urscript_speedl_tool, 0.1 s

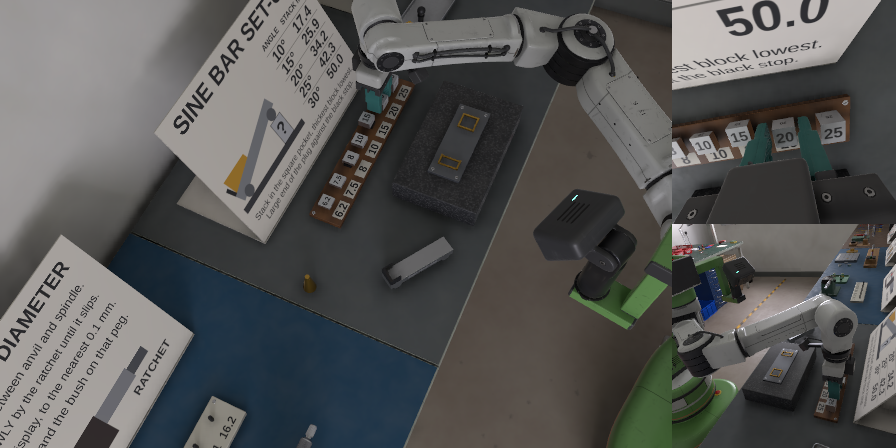R 4 1137 856, 0 100 0, 43 0 90, 32. Camera 1175, -6 89 46, 100 7 0

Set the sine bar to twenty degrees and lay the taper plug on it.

speedl(in_tool([0.000, 0.000, 0.000, 0.00, 0.00, 0.00]), a=5)
rq_move(254)
